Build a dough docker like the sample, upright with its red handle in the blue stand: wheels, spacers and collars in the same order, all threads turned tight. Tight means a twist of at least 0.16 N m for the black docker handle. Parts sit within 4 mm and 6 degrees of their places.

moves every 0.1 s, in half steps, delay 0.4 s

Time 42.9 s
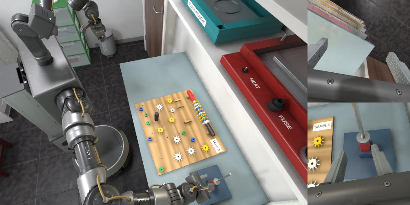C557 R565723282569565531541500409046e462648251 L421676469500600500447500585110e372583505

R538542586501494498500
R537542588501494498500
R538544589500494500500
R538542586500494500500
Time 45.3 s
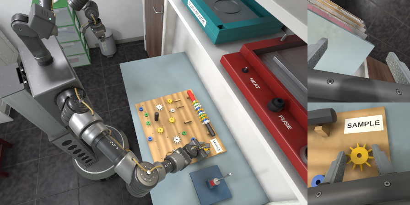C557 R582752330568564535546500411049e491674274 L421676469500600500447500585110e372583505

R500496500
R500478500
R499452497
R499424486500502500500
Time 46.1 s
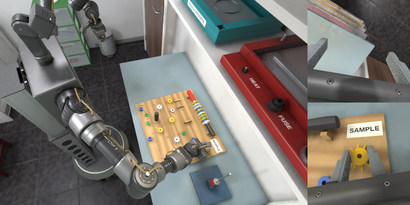C557 R582746330568564535546500411031e490672273 L422676469500600500447500585110e372583505

R500398454501502498500
R500396454501502498500
R499396456502502496500
R499398456
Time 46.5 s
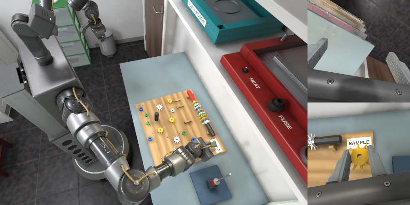C557 R582722321570563535544500410031e482660264 L421676469500600500447500585110e372583505

R500396454501502498500
R500396454501502498500
R501398453501504498500
R498410444501502498500e494496494
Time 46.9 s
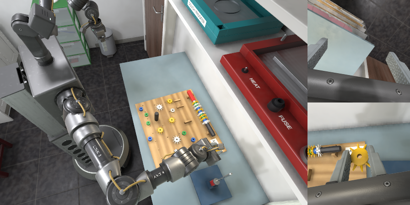C557 R581700312572561534543500410031e476655259 L421676469500600500447500585110e372583505

R498428436501502498500e494498494
R499458422e488500489
R497490417e482498488
R497506421e480500487
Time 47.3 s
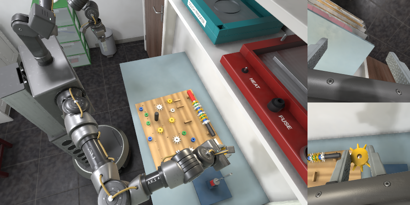C557 R581680301573560533542500409031e474652258 L421677469500600500447500585110e372583505

R498510437
R499506468
R499500488
R500498500
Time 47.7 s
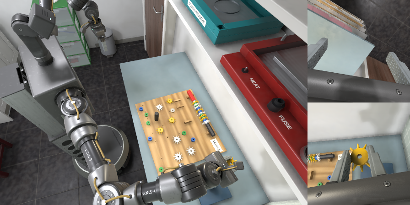C557 R580675287573559533541500409031e472652256 L421676469500600500447500585110e372583505

hold
hold
R500502500
hold
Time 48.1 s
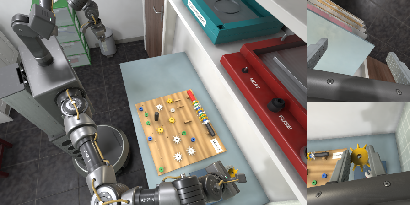C557 R580676281574559533541500409031e470652255 L422676469500600500447500585110e372583505

R499506502501500498500
R499508502
R498510499
R496510498
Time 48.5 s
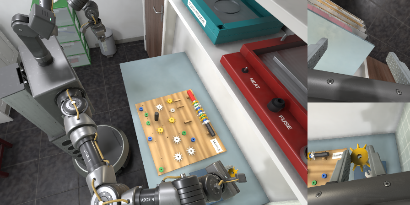C557 R580676281574559533541500409031e470652255 L422676469500600500447500585110e372583505

R496512498
R498512499
R497510501
R497510501
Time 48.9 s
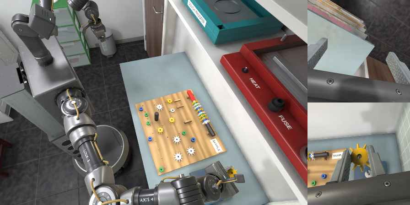C557 R580678281574558533541500409031e468652254 L421676469500600500447500585110e372583505

R498508499
hold
hold
hold
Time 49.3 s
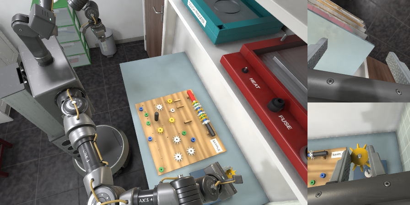C557 R579681281574558533541500409031e467652254 L422676469500600500447500585110e372583505

R502518501496500507500
R502538501493500512500
R504560502494500511500
R502574501496500507500
R502586501
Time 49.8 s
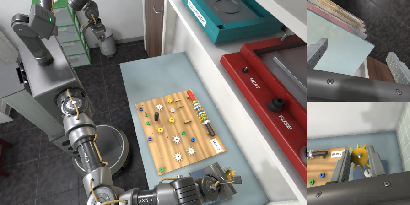C557 R579682280574559533541500409031e468652254 L421676469500600500447500585110e372583505

R500594500
R500600500
R500598500
R500586500
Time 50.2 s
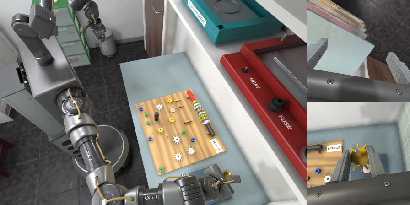C557 R580693281570565531541500409031e470653255 L422677470500600500447500585110e372583505

R500568500
R498548499
R499528502500500500518
R497514501
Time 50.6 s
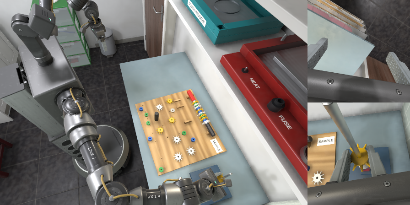C557 R580713281569565531541500409031e470654255 L421676469500600500447500585110e372583505

hold
hold
R498496499
R488484493
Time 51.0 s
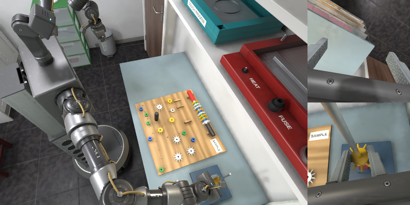C557 R580724281569565531541500409031e473656257 L422676469500600500447500585110e372583505

R471472491
R438476489500496500500e445480468
R411490493500488500493e429478464
R403512507501476498500e435484469
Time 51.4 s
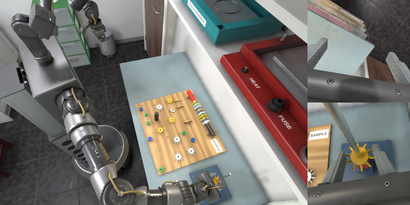C557 R580724280569565531541500409049e472655256 L422676469500600500447500585110e372583505

R409530526501466498500
R413540535502462501500
R413542535502460501500
R412540537500458500500
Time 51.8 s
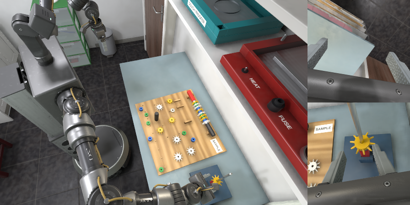C557 R566721279568565535546499411049e459651250 L421676469500600500447500585110e372583505

R411538534500460500500
R409540535502460501500
R409542533502460501500
R411540534500458500500e500502500
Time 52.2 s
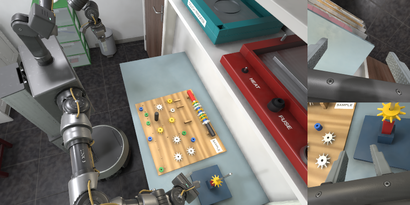C557 R548728286556564552568500427042e453649248 L422677469500600500447500585110e372583505

R414540533500460500500
R418536531502464501500
R428532525502468501500
R456518515500480500500
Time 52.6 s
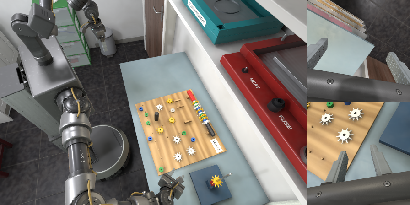C557 R532736292542564564584500446042e452648247 L421676469500600500447500585110e372583505

R483506507
hold
R500500500
hold
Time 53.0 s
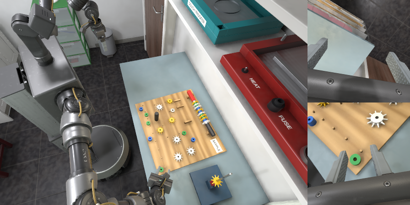C557 R515743298524564573595500469042e453648248 L421676469500600500447500585110e372583505

R501506503
R503518506
R504526509
R504530509
R502530505
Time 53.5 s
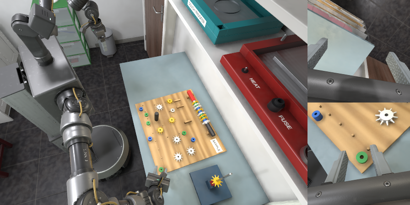C557 R513744299522564574596500472042e454648248 L421676469500600500447500585110e372583505

R501524503
R499516502
hold
R498502499
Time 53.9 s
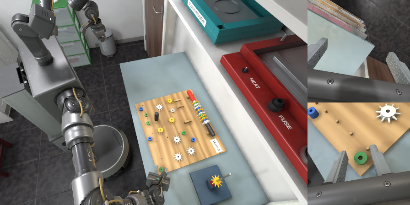C557 R514750301521564574596500472042e457651249 L422676469500600500447500585110e372583505

hold
R500500500500500500460
R500500500500500500460
R500500500500500500460
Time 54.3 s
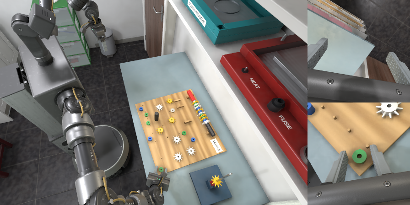C557 R514753301522564574596500472042e460653250 L421676469500600500447500585110e372583505

hold
R500500500500500500471
hold
R500486500
R500464500
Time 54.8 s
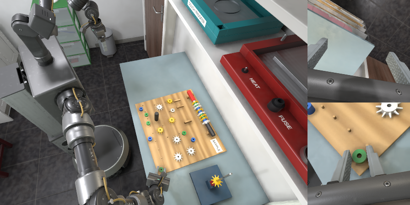C557 R514753301522564574596500472024e460653250 L422676469500600500447500585110e372583505

R513438498500506500500
R534414491500514500500e454468484
R555402487503524499500e453476486
R569402482503530499500e458480489
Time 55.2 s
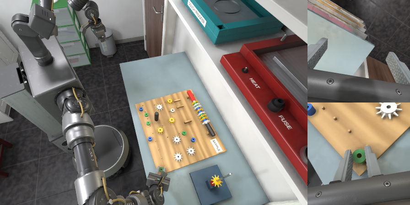C557 R514751301522564574596500472023e459652250 L422676469500600500447500585110e372583505

R572408480503532499500
R576404477502534496500
R573406478502534496500
R572404480502534496500
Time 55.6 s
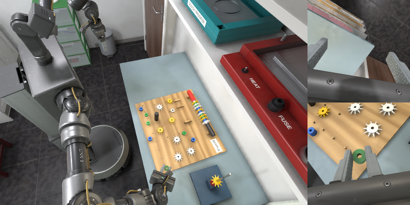C557 R522734299531564571592500460023e451646247 L421677469500600500447500585110e373582505

R572404480502534496500
R573406478503534499500
R573408478503532499500e510494503
R573406478502532496500e519498506
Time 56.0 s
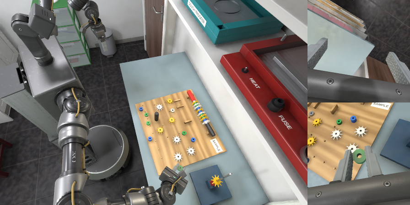C557 R537714294547562562580499440023e445642246 L421676469500600500447500585110e372583505

R571404477502534496500e527494510
R571406477501534498500e536492513
R576422477501530498500e554504518
R583448477501522498500
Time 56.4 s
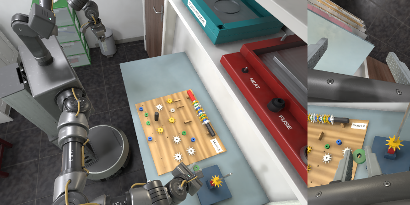C557 R552695289562560551564500423023e446640247 L421677469500600500447500585110e372583505

R582480478501514498500
R571502482
R549510485
R522506494
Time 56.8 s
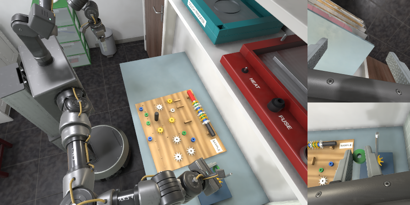C557 R568677284572559536545500411023e454640249 L421676470500600500447500585110e372583505

hold
hold
hold
hold
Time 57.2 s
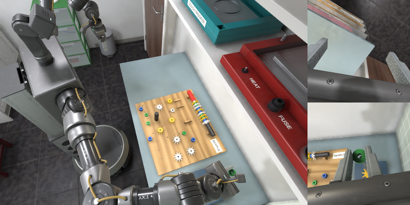C557 R581677281574559534541500409023e466644254 L422677469500600500447500585110e372583505

R501504498
R500506500
R497506501
R497508501
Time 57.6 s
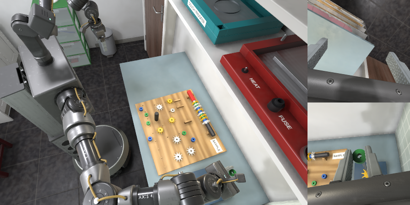C557 R580677281574558533541500409023e467645254 L421676469500600500447500585110e372583505

R498510499
R498512499
R496512498
R496510500
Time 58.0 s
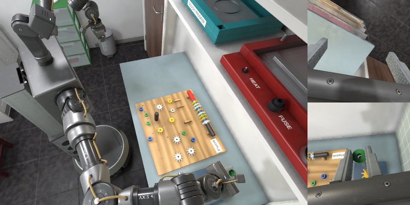C557 R580678281574558533541500409023e466645254 L421676469500600500447500585110e372583505

R497510501
R498510499
R500506500
hold
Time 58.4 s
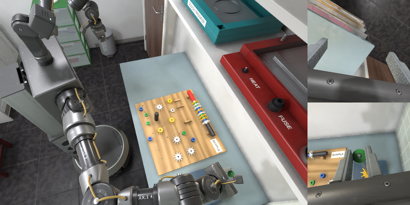C557 R580680280574558534541500409023e466644254 L422676469500600500447500585110e372583505

hold
hold
R500520500495500509500
R502546501492500514500
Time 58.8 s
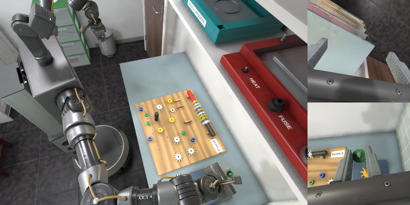C557 R580682280574558534541500409023e465644253 L422676469500600500447500585110e372583505

R504574502496500512500
R504594500497500505500
R502606501499500502500
R500610500
R500604500
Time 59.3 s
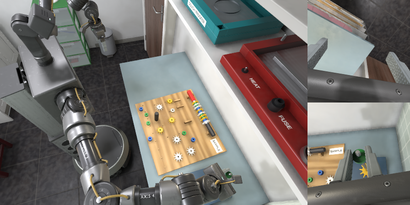C557 R580686280571563532541500409023e468646255 L421676469500600500447500585110e372583505

R500592500
R500564500
R500538500500500500519
R498516499
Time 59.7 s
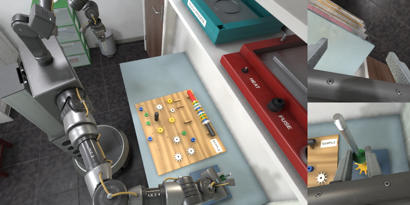C557 R580710280569565532542500409023e471650256 L421676469500600500447500585110e372583505

hold
hold
R497496501
R488484496
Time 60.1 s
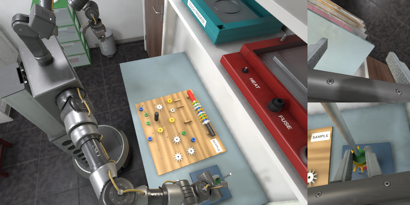C557 R581722280569565532542500409023e473653257 L422676469500600500447500585110e372583505

R471472491
R439472490
R416482500
R422500535e450464480
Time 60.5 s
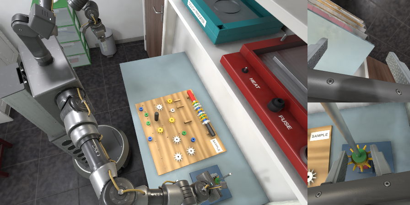C557 R580722280569565532541500409042e473653257 L422676469500600500447500585110e372583505

R443518576500500500507
R467540598500498500500
R483556600500496500500
R489564596
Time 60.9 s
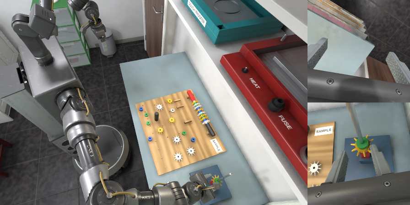C557 R569718279569565531541500409042e464644253 L422676469500600500447500585110e372583505

R488566594502496501500
R488564594501494498500
R489560592
R491556584500496500500
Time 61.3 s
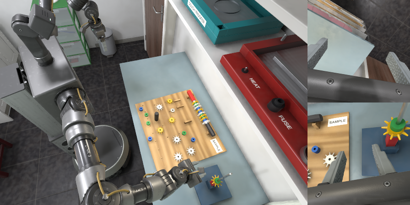C557 R561726299569565532542500409049e467648254 L422676470500600500447500585110e372583505

R492546566
R495526538
hold
hold
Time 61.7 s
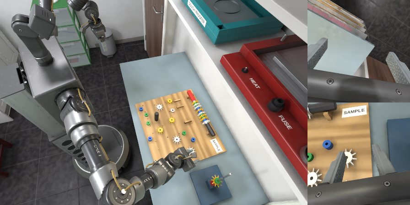C557 R559739318568564534545500411049e476658259 L421676469500600500447500585110e372583505

hold
hold
R507518504
R512534507
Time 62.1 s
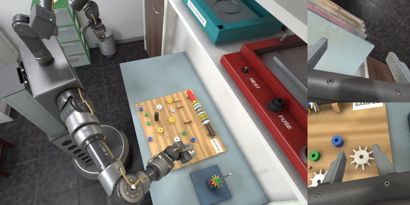C557 R558744325568565535546500411049e478662261 L422676469500600500447500585110e372583505

R509540505
R504532502
R500518500501500498500
R499506502
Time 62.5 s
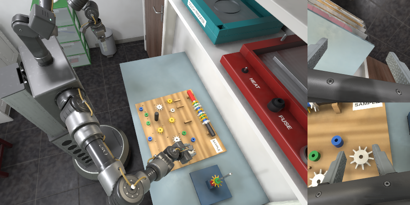C557 R559746325568565535546500411049e479664262 L421676469500600500447500585110e372583505

hold
R500500500500500500460
R500500500500500500460
R500500500500500500460
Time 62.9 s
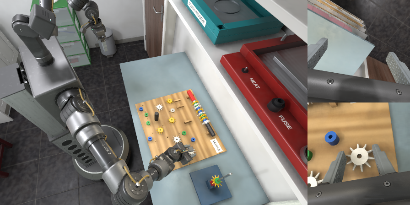C557 R560752326568564535546500411049e481667263 L422676469500600500447500585110e372583505

R500500500500500500461
hold
hold
R500496500
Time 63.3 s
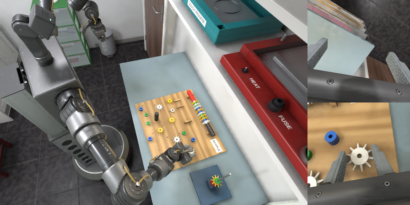C557 R560752326568564535546500411039e481667263 L422676469500600500447500585110e372583505

R500478500
R501456498
R505430487
R512410474
R515400465501500498500
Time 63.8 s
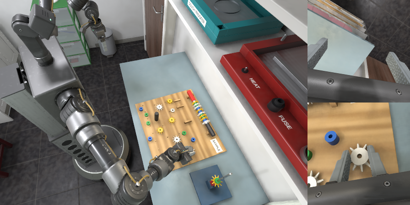C557 R560752326568564535546500411032e481667263 L421676469500600500447500585110e372583505

R518400458501502498500
R522404455501502498500
R522404455502502496500
R522404455502502496500e470472484
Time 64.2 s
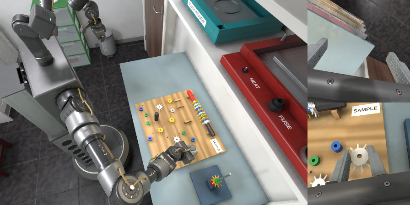C557 R562736322569564535546500411032e475657258 L421676469500600500447500585110e372583505

R520402454501502498500e468482483
R520404454501502498500e476480489
R520406454501502498500e481482492
R522406455501502498500
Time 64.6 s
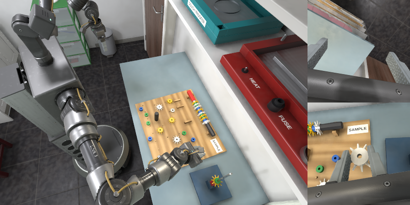C557 R565719314570562535545500411032e470650255 L422676469500600500447500585110e372583505

R523400453502502496500
R522404455502502496500
R524408452
R527438442501502498500
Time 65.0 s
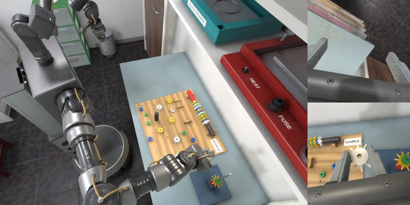C557 R569699305571561534543500410032e465646253 L421677469500600500447500585110e372583505

R532470433
R530496437498502499500
R523508449
R513508471
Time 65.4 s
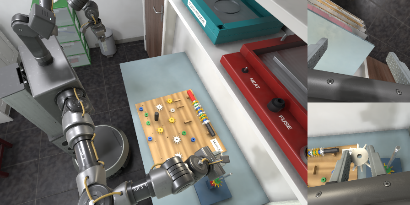C557 R574679295573559534542500409032e464644253 L421676469500600500447500585110e372583505

hold
hold
hold
hold
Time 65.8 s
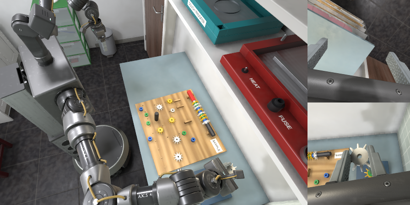C557 R580676281573559534542500409032e467645254 L422676469500600500447500585110e372583505

R501502498
hold
R500506500
R500508500
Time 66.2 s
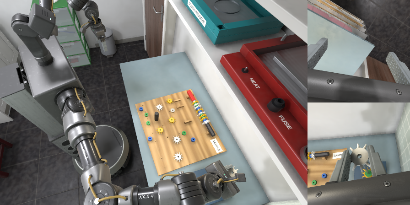C557 R580676281574559533542500409032e467645254 L421676470500600500447500585110e372583505

R498510499
R496510498
R496510500
R496510500
